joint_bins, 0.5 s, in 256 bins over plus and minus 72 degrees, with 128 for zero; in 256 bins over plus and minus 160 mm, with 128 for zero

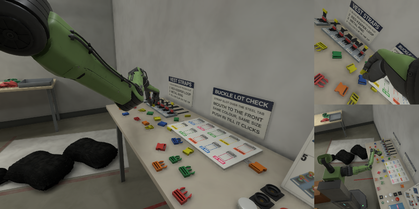R joints 32 40 66 -79 55, 550 -588 139, 2 -7 -100, 31 -95 7, 3, tips 15 39 124, 23 57 126, 6 57 125, -10 43 56. Torso joints 750. Base. Camera -307 -292 439, 89 -34 -32, -35 -94 1

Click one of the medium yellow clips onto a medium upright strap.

128 128 128 128 128 0 128 127 129 129 128 127 128 128 128 128 128 128 128 248 124 121
